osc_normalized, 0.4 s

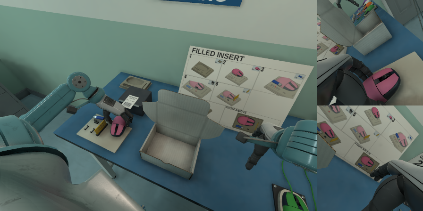R 470 -73 122, 0 0 -100, 100 0 0, 96, tips 15 -12 123, 21 106 124, 4 106 125. L 335 388 30, 0 0 -100, -50 87 0, 56, tips 15 -11 124, 21 -81 125, 4 -82 125. Base. Head 36 47. Camera 157 47 502, 55 41 -73, 59 -81 0

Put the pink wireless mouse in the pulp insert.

[0.000, 0.000, 0.000, 0.000, 0.000, 0.000, -1.00, 0.000, 0.000, 0.000, 0.000, 0.000, 0.000, 0.000, 0.000, 0.000, -0.014, -0.009, 0.184, 0.000, 0.001, 0.007, 0.15, 0.000, 0.000, 0.000, 0.000, 0.000, 0.000, 0.000, 0.000, 0.000, 0.000, 0.000, 0.000, 0.000, 0.000]
